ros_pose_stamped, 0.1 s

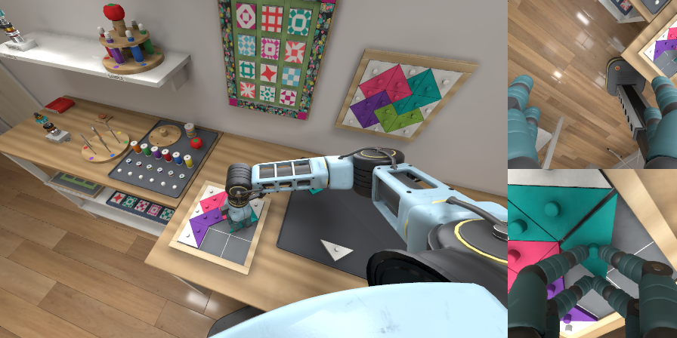R 400 -74 51, -2 10 -99, -99 -14 0, 7, tips 19 -10 130, 19 13 130, -19 6 130, -19 -6 130. L 472 392 553, 0 0 -100, 0 -100 0, 112, tips 19 66 131, 19 -66 131, -19 -66 131, -19 66 131. Base. Head -21 52. Camera 124 -26 686, 57 -22 -79, -36 -93 0
right_pose: {position: {x: 0.4000, y: -0.0737, z: 0.0510}, orientation: {x: -0.754, y: 0.655, z: 0.040, w: 0.034}}
right_gripper: {position: 0.0072}
right_thumb: {thumb_x: 0.0188, thumb_y: -0.0105, thumb_z: 0.1304}
right_index: {index_x: 0.0186, index_y: 0.0130, index_z: 0.1304}
right_middle: {middle_x: -0.0186, middle_y: 0.0056, middle_z: 0.1301}
right_ring: {ring_x: -0.0186, ring_y: -0.0059, ring_z: 0.1302}
left_pose: {position: {x: 0.4719, y: 0.3916, z: 0.5525}, orientation: {x: 1.000, y: 0.000, z: -0.001, w: 0.000}}
left_gripper: {position: 0.1117}
left_thumb: {thumb_x: 0.0186, thumb_y: 0.0661, thumb_z: 0.1311}
left_index: {index_x: 0.0186, index_y: -0.0661, index_z: 0.1310}
left_middle: {middle_x: -0.0186, middle_y: -0.0661, middle_z: 0.1310}
left_ring: {ring_x: -0.0186, ring_y: 0.0661, ring_z: 0.1310}
base: {forward: 0.0000, left: 0.0000, turn_left: 0.000}
head: {pan: -0.368, tilt: 0.908}

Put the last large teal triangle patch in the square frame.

right_pose: {position: {x: 0.4013, y: -0.0737, z: 0.0454}, orientation: {x: -0.754, y: 0.655, z: 0.043, w: 0.033}}
right_gripper: {position: 0.0000}
right_thumb: {thumb_x: 0.0188, thumb_y: -0.0030, thumb_z: 0.1276}
right_index: {index_x: 0.0186, index_y: 0.0016, index_z: 0.1258}
right_middle: {middle_x: -0.0186, middle_y: -0.0049, middle_z: 0.1249}
right_ring: {ring_x: -0.0186, ring_y: 0.0044, ring_z: 0.1250}
left_pose: {position: {x: 0.4719, y: 0.3917, z: 0.5525}, orientation: {x: 1.000, y: 0.000, z: -0.001, w: 0.000}}
base: {forward: -0.0002, left: -0.0001, turn_left: 0.000}
